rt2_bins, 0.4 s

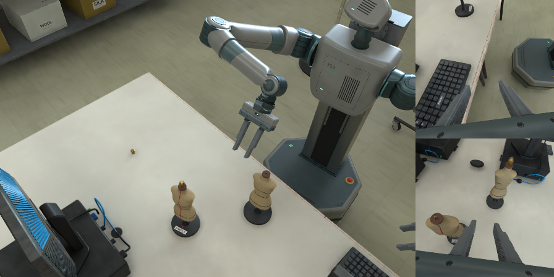R 660 -106 1026, 56 -2 -83, -3 -100 0, 41. L 487 488 852, 13 -55 -83, -97 -24 0, 67. Base. Camera 1343 307 2048, -49 -41 -77, -65 76 0

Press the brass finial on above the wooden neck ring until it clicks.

0 141 59 101 129 130 117 173 128 128 128 128 128 128 121 128 128 128
